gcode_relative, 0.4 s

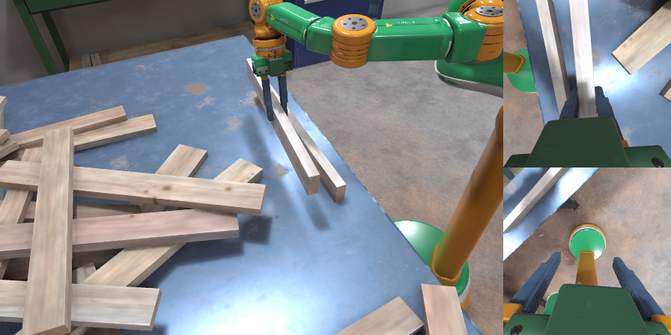R 278 33 306, 0 0 -100, 0 -100 0, 80. L 426 256 116, -17 19 -97, 76 65 -1, 22. Camera 140 910 631, 35 -63 -69, -90 -43 -6

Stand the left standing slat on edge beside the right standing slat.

T1 G91 G1 X0.0 Y-0.1 Z-0.1
T2 G91 G1 X8.8 Y-20.1 Z-68.5 A0.2 B0.4 C4.1 S0.5
